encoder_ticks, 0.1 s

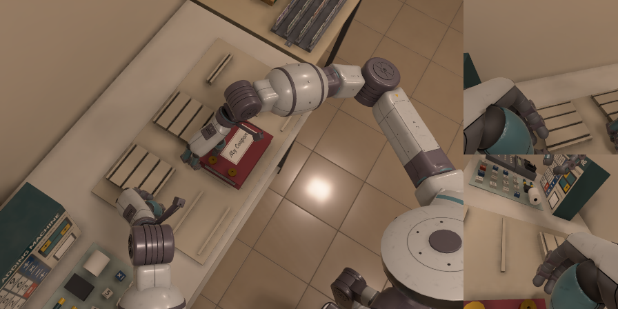R joints 120 35 -75 99 90 -66 -5, 759 28 72, 0 0 -100, 38 93 0, 44, tips 18 22 154, 33 86 155, 9 86 154. L joints 119 66 -60 112 83 -75 65, 739 260 207, -2 -46 -89, -99 -14 9, 17, tips 21 -39 153, 30 -76 155, 6 -76 155. Torso joints 281. Base. Camera 412 494 1386, 20 -37 -91, -76 -64 9
3413,2444,1196,3176,3070,1302,1992,44,18,22,154,33,86,155,9,86,154,3402,2798,1370,3326,2991,1191,2782,17,21,-39,153,30,-76,155,6,-76,155,281,0,0,2048

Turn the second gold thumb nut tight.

3411,2452,1197,3191,3068,1302,2001,43,22,23,154,33,86,155,9,86,154,3402,2798,1370,3326,2991,1191,2782,16,21,-39,153,30,-76,155,6,-76,155,281,0,0,2048
